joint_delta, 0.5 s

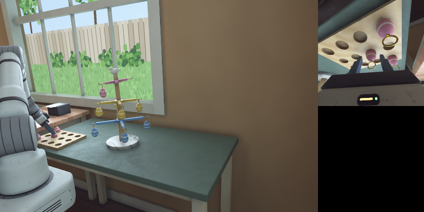R joints -57 51 84 -39 46 105, 500 484 56, 43 -17 -89, 35 93 0, 52. Torso joints 415. Camera -278 -691 487, 84 48 -24, 48 -88 -5

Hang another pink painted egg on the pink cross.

R509519494489484502478
